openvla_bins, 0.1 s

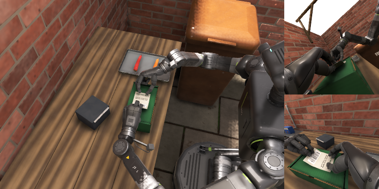R 8 -16 1042, -29 94 21, -96 -28 -4, 22, tips 15 28 124, 23 65 125, 6 66 125, -10 40 66, -21 39 59. L -13 57 981, 16 -35 92, -13 92 37, 0, tips 15 -39 124, 24 -50 124, 6 -50 125, -10 -43 56, -22 -42 51. Base. Camera 935, 3 -60 -80

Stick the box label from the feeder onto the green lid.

128 130 130 128 128 128 58 128 128 128 128 128 128 128 128 128 128 128 128 128 128 128 128 128 128 128 128 128 0 128 128 128 128 128 128 128 128 128 128 128 128 128 128 128 128 128 128
